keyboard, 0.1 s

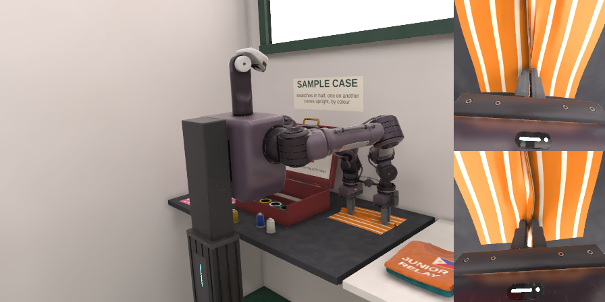R 588 640 1419, 0 100 0, 80 0 61, 9. L 490 640 1545, 0 100 0, -79 0 -61, 3. Base. Camera 653, -2 21 98, 100 8 0

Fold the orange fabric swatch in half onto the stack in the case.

R> r2 x3 L> r2 z3
